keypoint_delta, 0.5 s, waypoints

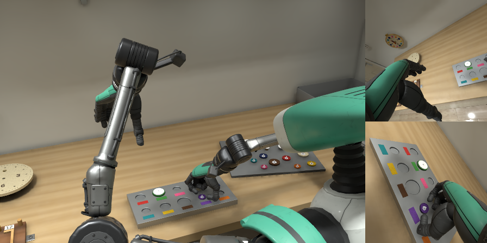R 40 722 957, -1 100 0, -81 -1 59, 19, tips 16 23 106, 17 70 107, 7 43 74, -10 41 65, -21 39 59. L -135 393 770, 0 100 0, 57 0 -82, 96, tips 15 12 123, 21 -106 124, 4 -106 125, -13 -107 122, -28 -104 102. Base. Camera 1578, -1 44 90, 100 3 0

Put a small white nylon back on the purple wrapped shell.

R502480504496501503503501498t500502500i500497500m500500498r500500499l500500498 B500500500
